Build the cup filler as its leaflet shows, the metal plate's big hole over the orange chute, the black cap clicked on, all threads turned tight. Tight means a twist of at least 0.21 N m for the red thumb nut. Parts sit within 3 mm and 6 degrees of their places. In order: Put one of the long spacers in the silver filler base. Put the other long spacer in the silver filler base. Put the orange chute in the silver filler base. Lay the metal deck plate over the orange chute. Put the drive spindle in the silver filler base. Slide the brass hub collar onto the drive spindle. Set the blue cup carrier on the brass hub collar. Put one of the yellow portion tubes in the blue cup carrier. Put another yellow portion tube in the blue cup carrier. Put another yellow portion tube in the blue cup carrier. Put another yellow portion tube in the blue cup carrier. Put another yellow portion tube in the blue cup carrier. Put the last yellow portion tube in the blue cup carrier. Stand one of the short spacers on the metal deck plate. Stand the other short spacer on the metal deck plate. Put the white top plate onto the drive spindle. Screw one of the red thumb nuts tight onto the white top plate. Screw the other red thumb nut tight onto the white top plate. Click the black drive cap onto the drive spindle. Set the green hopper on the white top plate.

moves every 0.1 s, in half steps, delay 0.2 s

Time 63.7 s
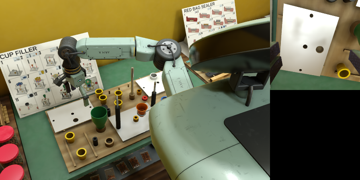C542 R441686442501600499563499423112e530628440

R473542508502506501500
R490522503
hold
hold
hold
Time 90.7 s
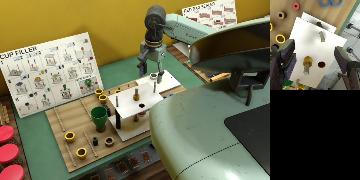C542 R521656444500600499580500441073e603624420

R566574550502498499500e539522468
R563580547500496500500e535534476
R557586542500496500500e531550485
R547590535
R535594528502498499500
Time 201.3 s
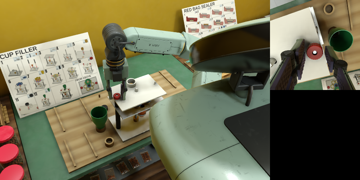C542 R486660421500600500404500470036e571626438

R500500500500386500500e500500500
R500498500500386500500e498502501
R500500500500386500500e501496498
R500500500500386500500e500500500
R500500500500388500500e499502502
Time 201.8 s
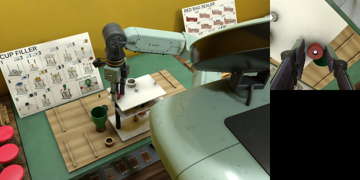C542 R486660421500600500475500403036e571626438

R500502500500386500500e501496498
R500502500500386500500e500500500
R502500499500388500500e499506502
R500498500500386500500e501494498
R500500500500386500500e500500500
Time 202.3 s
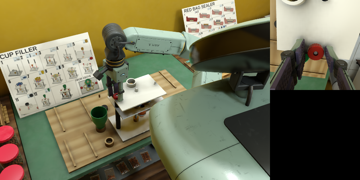C542 R486660421500600500570500428036e571626438

R500500500500388500500e496502501
R500500500500388500500e501496498
R500500500500386500500e500500500
R500500500500386500500e499504502
R500500500500386500500e501496498
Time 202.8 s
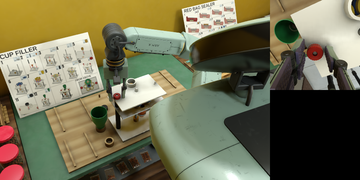C542 R486660421500600500598500521036e571626438

R500500500500388500500e497506503
R500500500500386500500e497506503
R498500501500394500500e492516508
R500500500500432500500
R500500500500472500500
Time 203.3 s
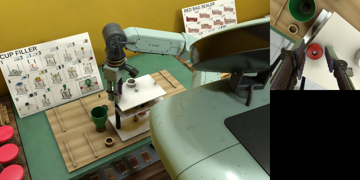C542 R486660421500600500533500594036e570627439

hold
R500500500500500500485
hold
hold
hold
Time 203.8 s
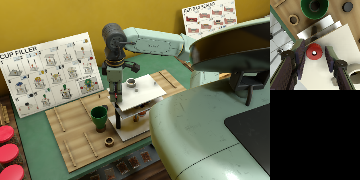C542 R486660422500600500503500600035e569629440

hold
hold
R501500502502508499500
R500500500502544499500
R500500500500584500500
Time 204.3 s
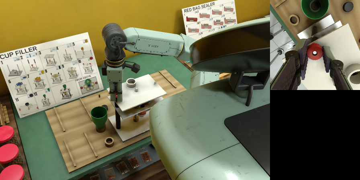C542 R486660421500600499503501600026e569629440

R501500502500604500500e523444471
R499500502500608500500
R499500502502608499500e511466480
R499498502502608499500e503492495
R499498502500608500500e503492495
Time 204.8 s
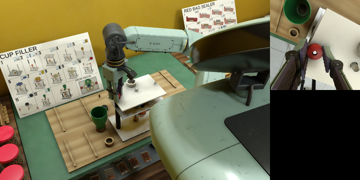C542 R486660421500600499566500575025e573619435

R499498502501610502500e501496498
R499498502502608501500e499504502
R499498502502608499500e500498500
R499498502500608500500e500498500
R499498502500608500500e499504502
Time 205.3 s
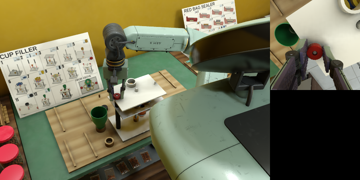C542 R486660421500600500599500488025e574618434

R499498502502608499500e501496498
R499498502502610499500e499498498
R499498502502608499500e499504502
R501498502500608500500e501496498
R501498502500610500500e502498499
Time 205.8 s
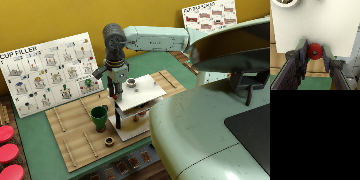C542 R486660421500600500546500411025e574617433

R501498502502610499500e499502502
R501498502502608499500e499504502
R501498502502606499500e500500500
R501498502502610499500e500498500
R501498502502608499500e499496498
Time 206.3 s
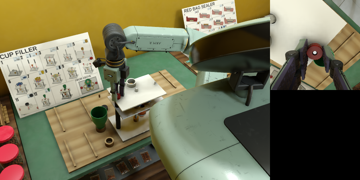C542 R486660421500600500453500412025e574618434

R501498502500610500500e499498498
R501498502500610500500e499498498
R501498502500608500500e499496498
R500498500502606499500e500498500
R500498500502608499500e498498501
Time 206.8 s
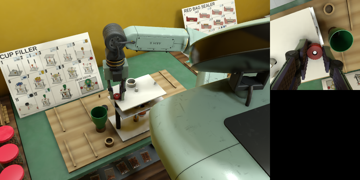C542 R486660421500600500400500490025e574617433

R500498500500608500500e500490494
R500498500500610500500
R500498500500604500500e504478486
R498498501500566500500e498500501
hold
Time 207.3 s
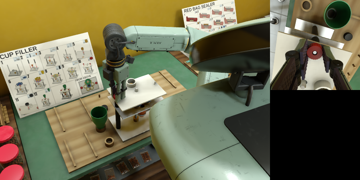C542 R486660421500600500435500576025e575614431

hold
hold
R498498501500500500510
hold
hold
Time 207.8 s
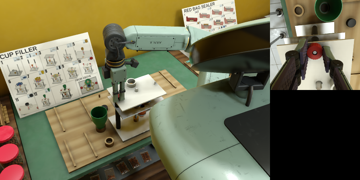C542 R486660421500600500460500592025e575614431

hold
R502500499500496500500
R502500499500484500500
R500502500500466500500
R500502500500432500500
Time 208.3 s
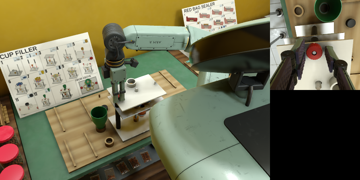C542 R486660421500600500459500591035e574614431

R500502500500404500500e484556533
R500500500500392500500
R498500501500390500500e486532518
R500500500500386500500e492516508
R500500500500388500500e497506503
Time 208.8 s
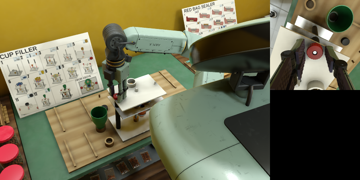C542 R486660421500600500413500549035e572624437

R500500500500388500500e501496498
R500500500500388500500e498498499
R500500500502388499500e498502501
R500500500500388500500e501496498
R500500500500386500500e500500500
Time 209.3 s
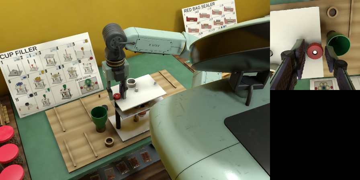C542 R486660421500600500413500451035e571626438

R500500500500388500500e499504502
R500500500500386500500e501494498
R500500500500386500500e500500500
R500500500500386500500e498502501
R500500500500388500500e501496498
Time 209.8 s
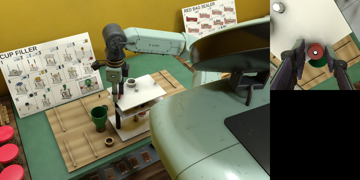C542 R486660421500600500485500401035e571626438

R500500500500388500500e500500500
R500500500500386500500e499504502
R500500500500388500500e501494498
R500500500500388500500e500500500
R500500500500386500500e499504502
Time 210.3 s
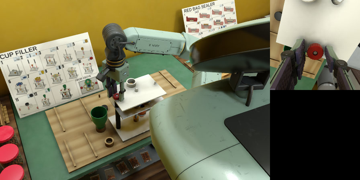C542 R486660421500600500583500444035e571627438

R500500500500386500500e502498499
R500500500500388500500e500500500
R500500500500388500500e498502501
R500500500500384500500e501496498
R500500500502388499500e497506503
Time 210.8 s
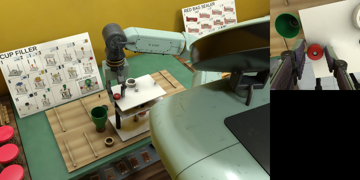C542 R486660421500600500591500540035e571626438

R500500500500386500500e497508505
R500500500500394500500e494516508
R500500500500434500500
R500500500500474500500
hold
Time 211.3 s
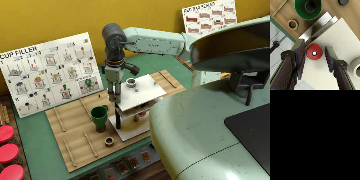C542 R486660422500600500514500599035e570628439

R500500500500500500486
hold
hold
hold
hold
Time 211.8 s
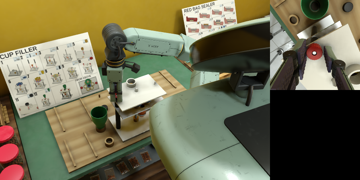C542 R486660421500600500502500600027e569629440

hold
R500500500500508500500
R500500500500544500500
R500500500500582500500e519454478
R500500500500604500500
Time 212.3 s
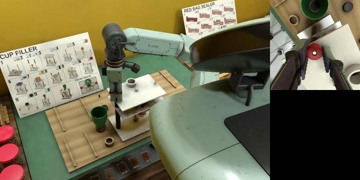C542 R486660421500600500504500600026e569629440

R500500500500606500500
R500500500500606500500e509470481
R500500500500608500500e505482488
R498500501500608500500e501492496
R498500501500608500500e497502503
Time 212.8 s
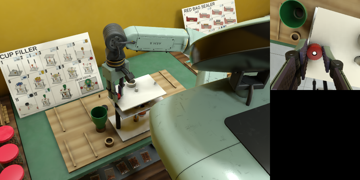C542 R486660421500600500579500562026e574618434

R498500501500608500500e495510505
R498500501500606500500e498498499
R498500501500608500500e498500501
R498500501500610500500e497504503
R499500502500610500500e498498499
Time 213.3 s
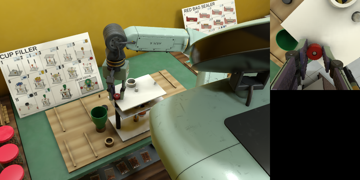C542 R486660421500600500596500471026e574618433

R499500502500608500500e498498499
R499498502500606500500e497504503
R499498502500610500500e498496499
R499498502500610500500e498498501
R499498502502610499500e497502503
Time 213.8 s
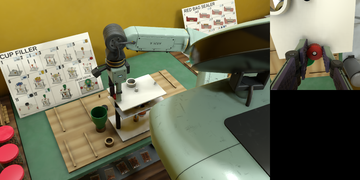C542 R486661421500600500529500404026e574618434

R499498502502606499500e499496498
R499498504502606499500e499498498
R499498504502608499500e499504502
R499498504502608499500e501494498
R501498504502608499500e501494498
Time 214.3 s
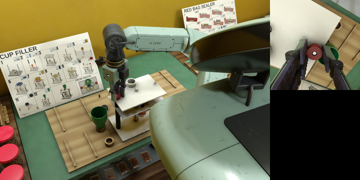C542 R486661421500600500437500423026e574617433

R501498504502608499500e501502502
R501498504502606499500e499504502
R501498502502606499500e498500501
R501498502500610500500e500500500
R501498502500608500500e502490493
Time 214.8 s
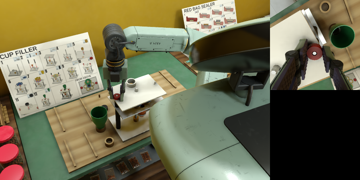C542 R486661421500600500400500498026e574618434

R501498502500608500500
R501498502500602500500e508464477
R501498502500566500500
Re499496498
hold
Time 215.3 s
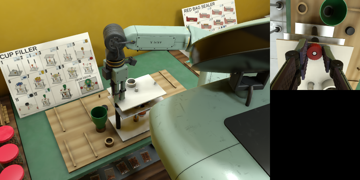C542 R486661421500600500450500586026e575613430

hold
R500498500500500500510
hold
hold
hold
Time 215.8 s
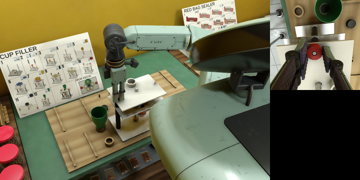C542 R486661421500600500460500592026e575612430

R500500500499496498500
R500502500499484498500
R500502500500466500500
R500502500500434500500e492540525
R500500500500406500500
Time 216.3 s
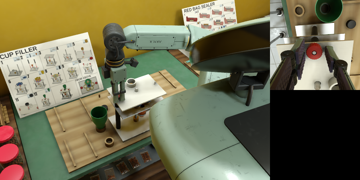C542 R486660422500600500458500591036e575613431

R500500500500390500500
R500500500500388500500
R500502500500390500500e490530515
R500502500500390500500e497508505
R500500500502388499500e500498500
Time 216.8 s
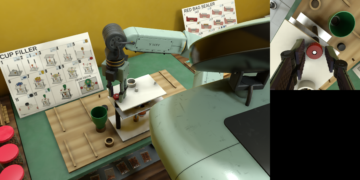C542 R486661422500600500405500530036e571625438

R500500500500388500500e502498499
R500500500500388500500e501498498
R500500500500390500500e502500499
R500498500500390500500e502498499
R500500500500390500500e502498499
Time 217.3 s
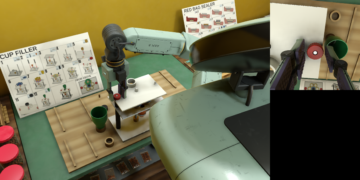C542 R486661422500600500423500436036e571626438

R500500500500388500500e499506502
R500500500500388500500e499506502
R500500500500388500500e501496498
R500500500500392500500e500500500
R500500500500388500500e500500500
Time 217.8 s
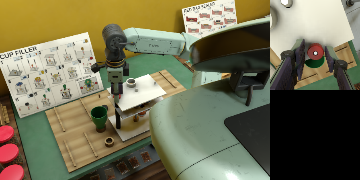C542 R486661422500600500513500401036e571626438

R500500500500390500500e501494498
R500500500500390500500e500500500
R500500500500394500500e501496498
R500500500500432500500
Re503490495
